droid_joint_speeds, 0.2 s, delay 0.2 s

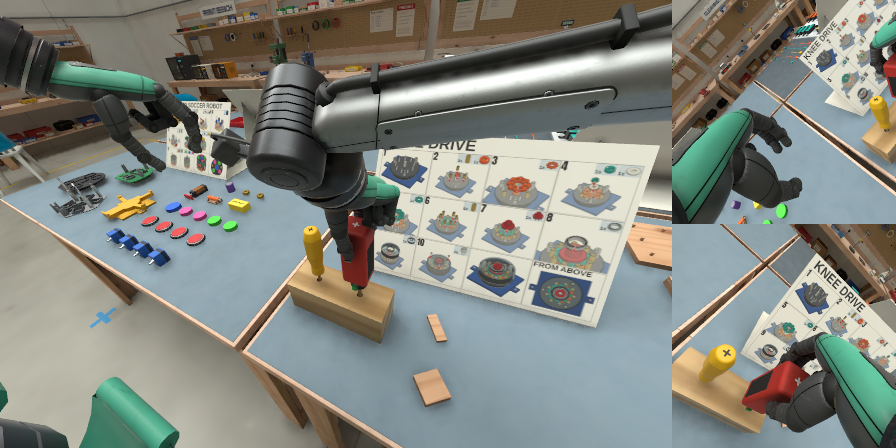R joints 128 -3 -93 99 79 -91 102, 413 157 997, 1 -2 -100, 100 -2 1, 36, tips 15 20 125, 23 70 125, 5 71 126, -10 43 56, -22 42 51. L joints 108 112 -58 115 115 -78 -10, 373 433 1120, 17 -6 -98, -92 34 -18, 40, tips 15 -19 125, 23 -75 126, 6 -74 125, -10 -41 66, -21 -39 60. Torso joints 184. Base. Head 27 28. Camera 170 42 1241, 68 41 -61, 45 -89 -9

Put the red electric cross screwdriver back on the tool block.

[0.00, 0.00, 0.00, -0.01, 0.00, 0.00, -0.01, 0.56, 0.001, -0.013, 0.001, 0.000, 0.013, 0.001, 0.001, 0.012, 0.001, 0.000, 0.000, 0.000, 0.000, 0.000, 0.000, 0.00, -0.01, 0.00, 0.00, 0.00, 0.00, 0.00, 0.58, 0.000, 0.000, 0.000, 0.000, 0.000, 0.000, 0.000, 0.000, 0.000, 0.000, 0.000, 0.000, 0.000, 0.000, 0.000, 0.000, 0.000, 0.000, 0.00, 0.00, 0.00]
